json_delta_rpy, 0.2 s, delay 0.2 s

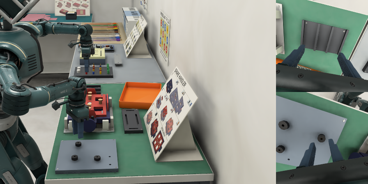R 329 -277 58, 0 1 -100, -50 87 1, 34. L 349 386 139, 2 0 -100, 2 100 0, 86. Base. Camera 427 -1732 763, 9 94 -34, 100 -9 2

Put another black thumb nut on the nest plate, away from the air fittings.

{}
